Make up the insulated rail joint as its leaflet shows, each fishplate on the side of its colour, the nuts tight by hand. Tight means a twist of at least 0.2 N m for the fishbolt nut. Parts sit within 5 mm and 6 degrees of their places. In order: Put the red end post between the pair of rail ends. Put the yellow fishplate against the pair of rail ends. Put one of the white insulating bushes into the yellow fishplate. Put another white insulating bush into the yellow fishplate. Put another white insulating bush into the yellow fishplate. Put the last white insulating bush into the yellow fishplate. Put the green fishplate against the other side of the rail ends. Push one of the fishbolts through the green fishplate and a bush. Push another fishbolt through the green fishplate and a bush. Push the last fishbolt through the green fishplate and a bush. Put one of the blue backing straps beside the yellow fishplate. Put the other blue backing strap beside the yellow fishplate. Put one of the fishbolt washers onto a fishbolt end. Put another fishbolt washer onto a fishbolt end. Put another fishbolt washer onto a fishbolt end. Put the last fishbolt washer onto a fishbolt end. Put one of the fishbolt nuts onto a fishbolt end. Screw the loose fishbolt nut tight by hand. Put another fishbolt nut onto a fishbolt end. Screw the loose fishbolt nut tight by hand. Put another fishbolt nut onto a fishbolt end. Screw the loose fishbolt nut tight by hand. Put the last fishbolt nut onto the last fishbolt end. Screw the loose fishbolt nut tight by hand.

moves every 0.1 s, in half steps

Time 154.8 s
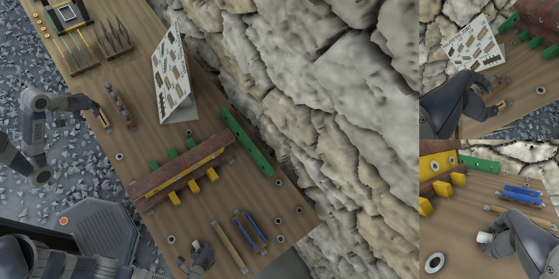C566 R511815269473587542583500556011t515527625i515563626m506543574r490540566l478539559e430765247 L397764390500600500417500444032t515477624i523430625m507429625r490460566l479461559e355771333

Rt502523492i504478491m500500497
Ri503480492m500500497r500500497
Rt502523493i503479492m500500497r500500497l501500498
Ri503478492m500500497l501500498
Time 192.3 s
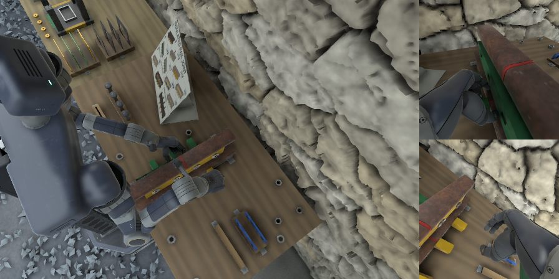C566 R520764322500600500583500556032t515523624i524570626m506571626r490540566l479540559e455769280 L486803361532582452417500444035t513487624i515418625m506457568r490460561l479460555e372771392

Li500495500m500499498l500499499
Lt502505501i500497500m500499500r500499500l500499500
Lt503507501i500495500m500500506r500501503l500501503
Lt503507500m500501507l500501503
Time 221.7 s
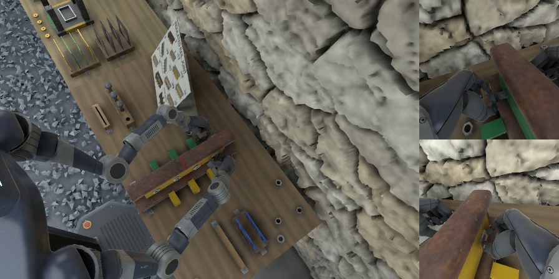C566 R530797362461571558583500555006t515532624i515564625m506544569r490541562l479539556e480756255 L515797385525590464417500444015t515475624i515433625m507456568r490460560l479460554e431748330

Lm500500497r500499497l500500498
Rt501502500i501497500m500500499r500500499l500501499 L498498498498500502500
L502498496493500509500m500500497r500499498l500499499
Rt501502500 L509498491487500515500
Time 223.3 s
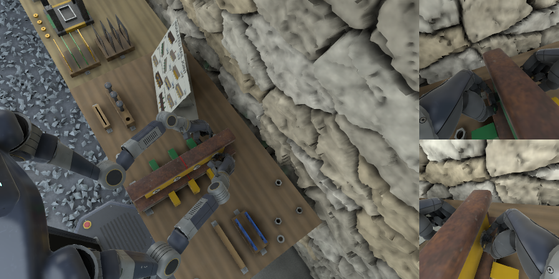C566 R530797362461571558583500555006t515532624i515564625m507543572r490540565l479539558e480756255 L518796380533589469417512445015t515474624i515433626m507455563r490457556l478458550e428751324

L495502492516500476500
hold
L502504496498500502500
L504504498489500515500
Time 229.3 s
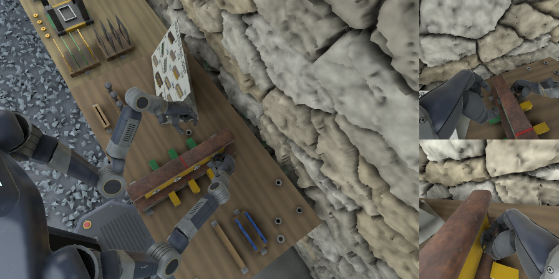C566 R530797362461571558583500555008t514530624i515564625m507544572r490540565l479539558e480756255 L498743372530591470418509443025t515481624i515425626m506457574r490460566l478461559e432744319

L505452512510496495500e507500529
L505448512509496493500e507500533
L503446512509496493500e508500537
L503446510512496495500e506498540
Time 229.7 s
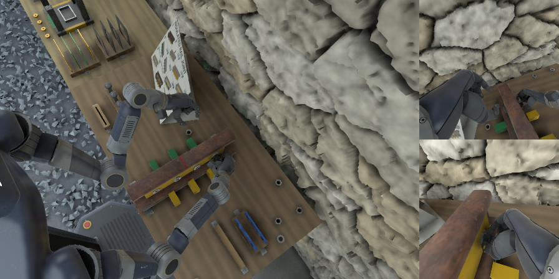C566 R530797362461571559583500555008t514530624i515564625m507544572r490540565l479539558e480756255 L500733375534591477420515441025t515481624i515425626m506457574r490460566l478461559e434745326

L503446508514496497500e504498542
L500448504514496497500e503498546
L498450502514496497500e501500548
L498452502516496496500e499498550
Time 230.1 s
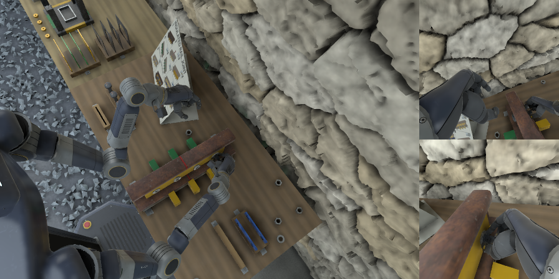C566 R530797362461571559583500555008t514530624i515564625m507544572r490540565l479539558e480756255 L501720377537592489423524441025t515481624i515425626m506457574r490460566l478461559e435744335

L498456500516494498500e497496553
L496462498516494500500e495496553
L494468497516494500500e493496555
L493472495518494500500e490496557
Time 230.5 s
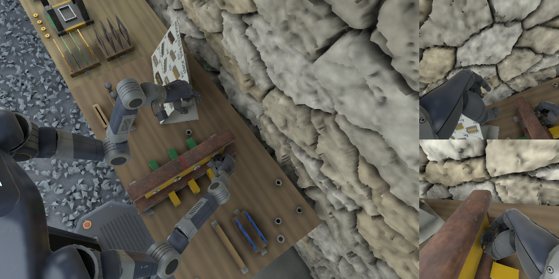C566 R530797362461571559583500555008t514530624i515564625m507544572r490540565l479539558e480756255 L501712377538593503426532441025t515481624i515425626m506457574r490460566l478461559e434743347

L493476495520494502500e488492559
L491480495520496504500e488488559
L489482493522496504500e486486562
L487484491524496504500e484482562
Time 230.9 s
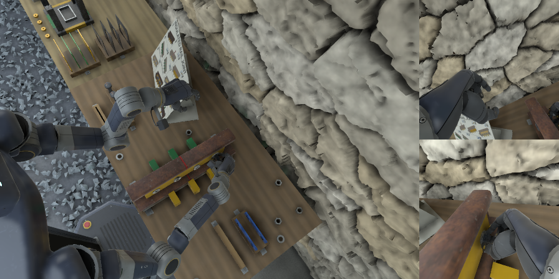C566 R530797362461571559583500555008t514530624i515564625m507544572r490540565l479539558e480756255 L500707376535591520428540444025t515481624i515425626m506457574r490460566l478461559e431741360

L485486491526498503500e480478564
L483488494527498505500e478472564
L480498496529498507500e474470565
L478506498529500509500e472468563
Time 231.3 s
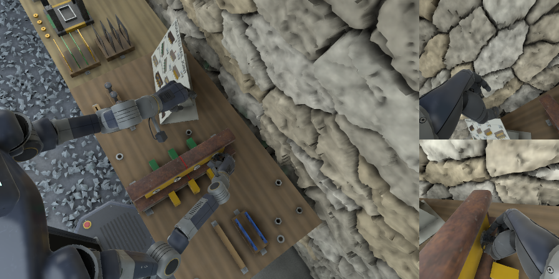C566 R530797362461571558583500555008t514530624i515564625m507544572r490540565l479539558e480756255 L496705376531586540427549452025t515481624i515425626m506457574r490460566l478461559e426735374

L474516505529498513500e468468561
L471526509530496515500e466464558
L467536513528496517500e461464554
L464542520524496520500e459464550
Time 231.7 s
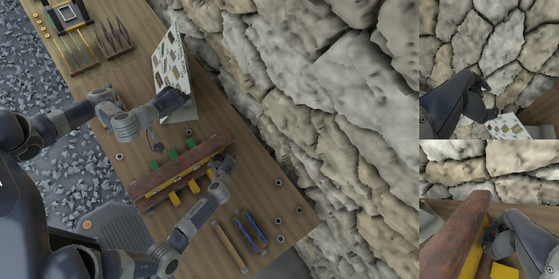C566 R530797362461571558583500555008t514530624i515564625m507544572r490540565l479539558e480756255 L490711378521578559423550461025t515481624i515425626m506457574r490460566l478461559e418728388

L461548528524494522500e456464547
L455554533522492524500e456466543
L447558537521490526500e456466539
L442558542521490526500e453466535
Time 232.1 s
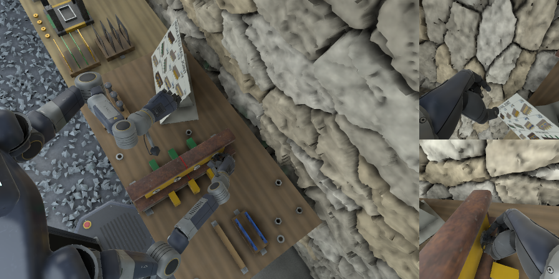C566 R530797362461571559583500555008t514530624i515564625m507544572r490540565l479539558e480756255 L480722386504568573416542465025t515481624i515425626m506457574r490460566l478461559e408720397

L438558544519490526500e453466531
L434558545515488527500e456466526
L428554545515488527500e456468522
L424550544513488527500e454472521
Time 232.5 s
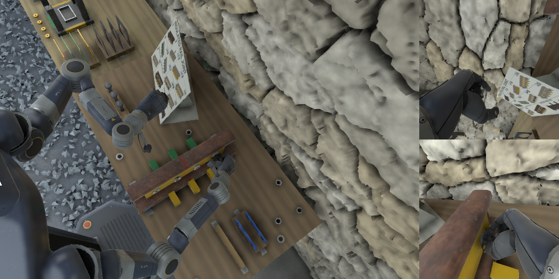C566 R530797362461571558583500555008t514530624i515564625m507544572r490540565l479539558e480756255 L465735397485556581412530463025t515481624i515425626m506457574r490460566l478461559e398713404

L424546544511486525500e459474516
L424542540510486523500e463474514
L423538536508488523500e465476510
L425532534506488521500e467476507
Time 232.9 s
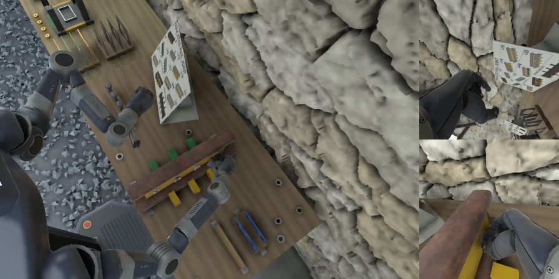C566 R530797362461571558583500555008t514530624i515564625m507544572r490540565l479539558e480756255 L448744406467545583412517456025t515481624i515425626m506457574r490460566l478461559e389707407

L429528529506488520500e469480507
L432524525506488520500e476482504
L440518520504490518500e478486502
L445514517503490514500e480488502
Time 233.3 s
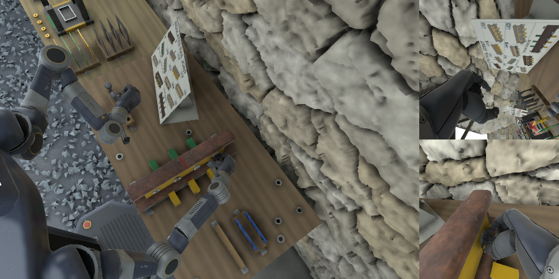C566 R530797362461571558583500555008t514530624i515564625m507544572r490540565l479539558e480756255 L432749413455536582414506449025t515481624i515425626m506457574r490460566l478461559e382703408

L451512515503492512500e482488502
L461510510503494510500e486494501
L469506507501494508500e492496499
L478504504501496506500
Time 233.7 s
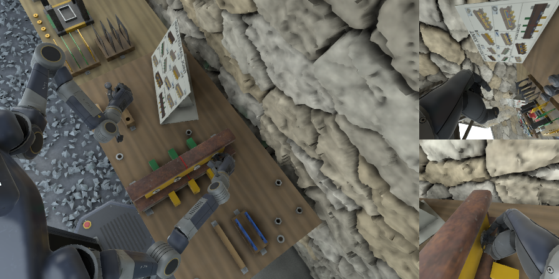C566 R530797362461571558583500555008t514530624i515564625m507544572r490540565l479539558e480756255 L423751415448530580417501445025t515481624i515425626m506457574r490460566l478461559e379701409

L488502501
hold
hold
hold
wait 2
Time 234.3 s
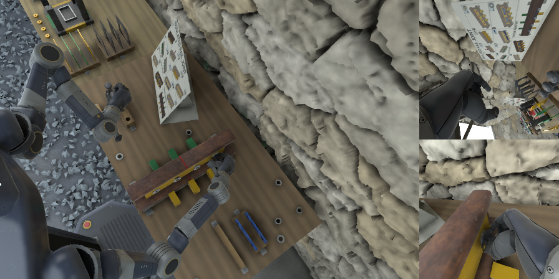C566 R530797362461571558583500555008t514530624i515564625m507544572r490540565l479539558e480756255 L422752416447529579417500444025t515481624i515425626m506457574r490460566l478461559e378700409

Le512490499
hold
L500498498
hold
hold
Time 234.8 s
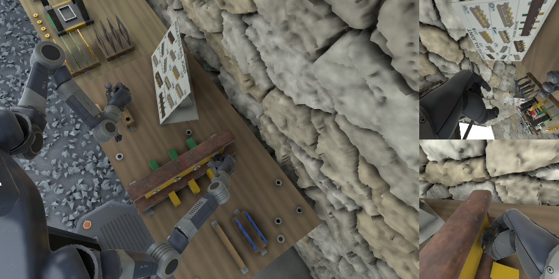C566 R530797362461571558583500555008t514530624i515564625m507544572r490540565l479539558e480756255 L422752416447529579417500444025t515481624i515425626m506457574r490460566l478461559e379699409

R506490483 L498522498t500497500i500504499
R511480467e506498477 L498550498t500495500i500506499
R486476457t501499500i500501500m499500502r500500501l500500501 L500576498t500498500i500503500
R449478453502498500500 L500594496t500495499i500505499e525558491
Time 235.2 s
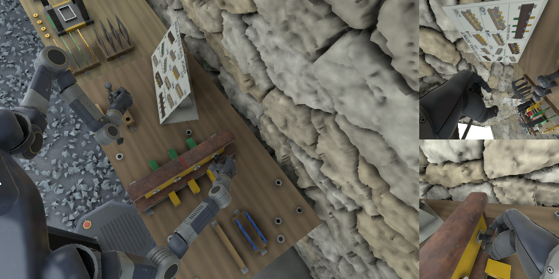C566 R530794356461571558583500555008t515530624i515564625m506543573r490540565l478539559e479757250 L422762416447529579417500444020t515478624i516429625m506457574r490460566l478461559e381706408

R427496449m500500502r500500501 L498602496t501487497i501512497m500500498r500500497l501499498e527562487
R422516447 L498604498t500501500i500499500m500499501r500499500l501500500e520568482
R435520456 L498606498i499495501e504578478
R453516471 L500602498i499493502r500500501e483590470
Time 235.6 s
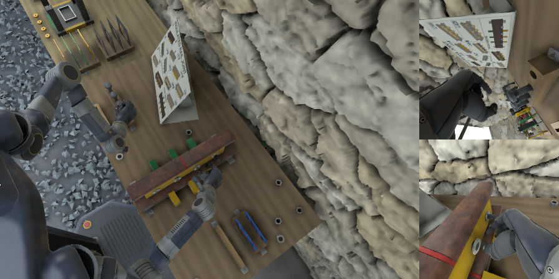C566 R515795346461571559583499556009t515529624i515565625m507543574r490540566l478539559e463766241 L422785415447529579417500444016t515475624i516431625m506456574r490460566l479461559e385721404

R474510484 L500582498t500503501e473580469
L498558498e477556474
L498530500e489526487
Le496508496
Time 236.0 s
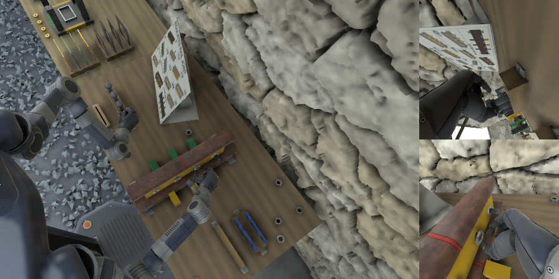C566 R512797344461571559583500556009t515529624i515565625m507543574r490540566l478539559e459768240 L422799415447529579417500444021t515478624i515429626m506456574r490460566l479461559e381734399

hold
hold
L487502511t500496500i500504500e480502498
L478508526t500494499i500506499m500500499e459506496
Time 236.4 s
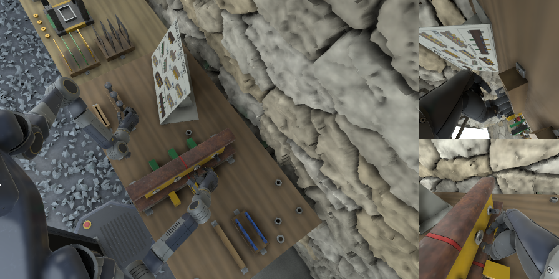C566 R512797344460571559583500556009t515529624i515565625m507543574r490540566l478539559e459768240 L421799417447529579417500444019t515477625i515429626m506456574r490460566l479461559e378734399

L475512533t500497500i500503500m500501500e453508495
L475510529t500493499i500507499m500500499e457508494
L484506518t500501500i500499500m500500501e476504496
Lt500501500i500499500e494502499
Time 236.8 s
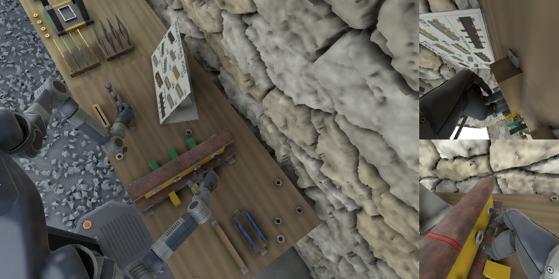C566 R512797344460571559583500556009t515529624i515565625m507543574r490540566l478539559e459768240 L417802423447529579417500444010t515471624i515435625m506456574r490460566l479461559e370736398

L500498498
hold
hold
hold
Lt500496500i500504500
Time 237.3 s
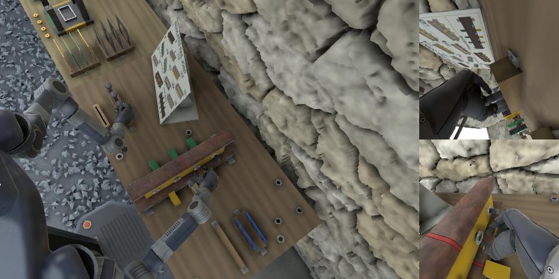C566 R512797344461571559583500556009t515529624i515565625m507543574r490540566l478539559e459768240 L417802423447529579417500444014t515473624i516433625m506456575r490460566l479461559e370736398

hold
Lt500496500i500504500
Lt500496500i500504500
Li500505500
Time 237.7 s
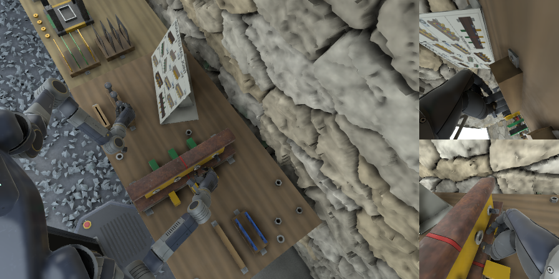C566 R512797344460571559583500556009t515529624i515565625m507543574r490540566l478539559e459768240 L417802423447529579417500445007t515468624i516438626m506456575r490460566l479461559e370736398

Lt500496500i500503500
Lt500493498i501508497m500500499
Lt502476491i504523490m500500497r500499498l500499498
Lt505463481i508536480r500500497l500500497
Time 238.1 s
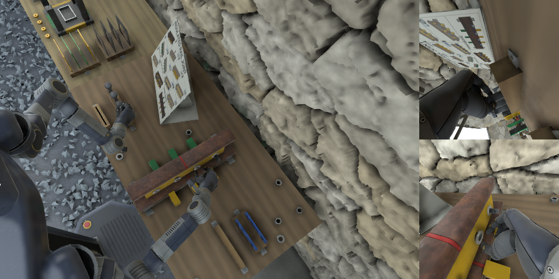C566 R512797344460571559583500556009t515529624i515565625m507543574r490540566l478539559e459768240 L417802423447529579417500444004t515467624i516440625m506456573r490460565l479461558e370736398

Lt506460478i509538477m500500497r500500497
Lt506460478i509539477m500500497r500500497l501500498
Lm500500497r500500497l501499498
Lm500500497r500500497l501499498
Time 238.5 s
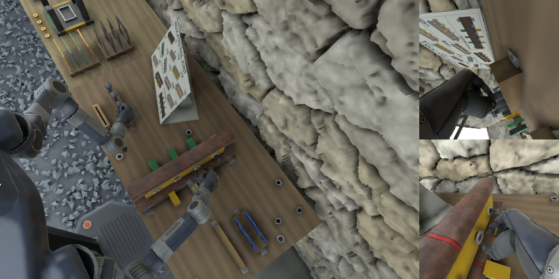C566 R512797344460571559583500556009t515529624i515565625m507543574r490540566l478539559e459768240 L417802423447529579417500444002t515465624i516440625m506456570r490460561l479460555e370736398

Li509540476m500500497r500500497l500500498
hold
L500492498m500500497r500499497l500500498e494502499
L500478498e480502496
L498462498m500500497l500499498e465504491
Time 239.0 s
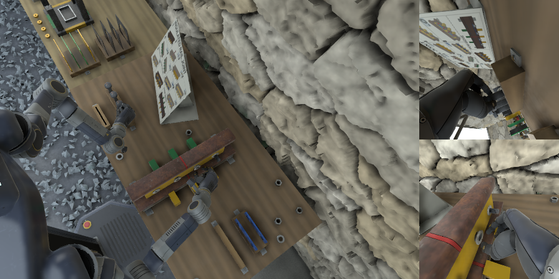C566 R512797344460571559583500556009t515529624i515565625m507543574r490540566l478539559e459768240 L417800423447530579417500445002t516465624i516440625m506456566r490459558l479460552e368736397

L498446498e457502490
L505440493498500498500m500499498r499499499l500499499e458506486
L519440486493500495500e475506490
L542452474485500489500
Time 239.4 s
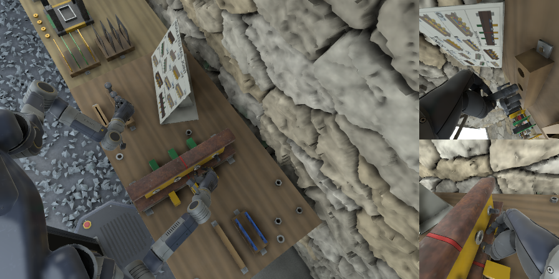C566 R512797344461571559583500556009t515529624i515565625m507543574r490540566l478539559e459768240 L419788422447533578417500444003t516465624i516440625m506455563r490458556l478459551e359737395

L564466459476500482500t505462479m500500499r500498499l500499500
L577476450472500479500
L581478448470502477500
L581478450468502477500e545522489
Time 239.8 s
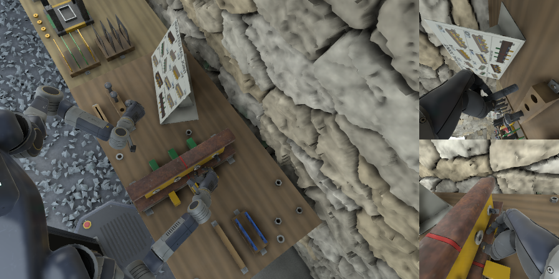C566 R512797344460571559583500556009t515529624i515565625m507543574r490540566l478539559e459768240 L435783412454556569417500445003t516465624i516440625m507455563r490457556l478458551e366742393

L579478450468502477500e551518491
L579478450470502477500
L579478450470500477500
L578478452468500477500
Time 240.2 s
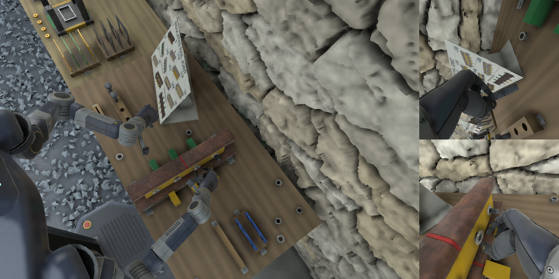C566 R512797344461571559583500556009t515529624i515565625m507543574r490540566l478539559e459768240 L453780400466578553417501445003t516465624i516440625m507455562r490457556l478458551e377747390

L578480452468502477500e551506491
L578480454470502477500e552500493
L578480454470500477500e549502489
L578480452470500477500e547502487
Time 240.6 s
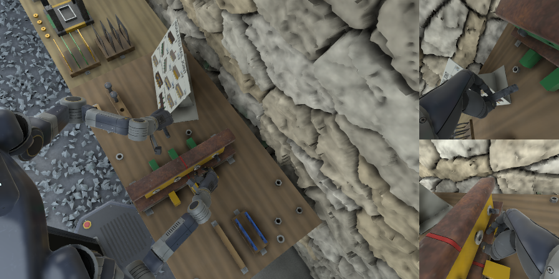C566 R512797344461571559583500556009t515529624i515565625m507543574r490540566l478539559e459768240 L469777391479592534416501445003t516465624i516440625m507455562r490457556l478458551e389748388

L578480452469500475500e545500489
L568482459472500479500e537498490
L551486469478502484500e527498491
L532490479487502489500e516498494
